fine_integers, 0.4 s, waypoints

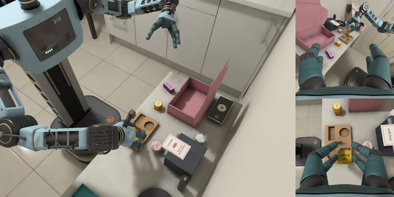R 578 -85 84, 3 60 -80, 100 -5 0, 30, tips 19 -24 131, 19 23 131, -19 25 132, -19 -25 132. L 446 311 205, 38 -86 -34, -81 -49 32, 112, tips 19 66 131, 19 -66 131, -19 -66 131, -19 66 131. Base. Camera 824 -335 755, -36 49 -80, 82 57 -2
57825,-8450,8424,-19033,-18118,-6263,3046,1857,-2369,13096,1857,2297,13093,-1857,2538,13173,-1857,-2514,13170,44630,31115,20505,19159,-8105,10673,11170,1857,6612,13103,1857,-6615,13101,-1857,-6615,13100,-1857,6616,13100,0,0,0

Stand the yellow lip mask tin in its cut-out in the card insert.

57919,-7136,6232,-18626,-18526,-6241,3087,1857,-2390,13101,1857,2378,13039,-1857,1746,12975,-1857,-1814,12970,44612,31099,20522,19155,-8117,10677,11170,1857,6612,13103,1857,-6616,13100,-1857,-6616,13100,-1857,6616,13100,-1,0,0
